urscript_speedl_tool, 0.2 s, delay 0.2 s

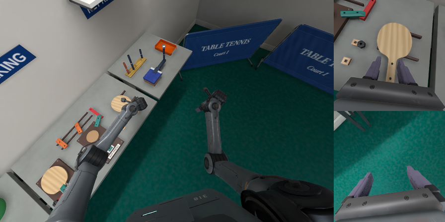R 269 769 334, -13 98 14, 81 2 58, 94. L -279 780 336, -57 78 24, 40 1 92, 46. Base. Camera 864, 0 93 36, 100 0 0

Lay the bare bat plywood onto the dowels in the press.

speedl(in_tool([0.000, 0.000, 0.000, 0.00, 0.00, 0.00]), a=5) # right
rq_move(0) # right
speedl(in_tool([-0.024, 0.005, 0.027, 0.00, 0.00, 0.00]), a=5) # left
rq_move(130) # left
set_base([0.000, 0.000, 0.00])
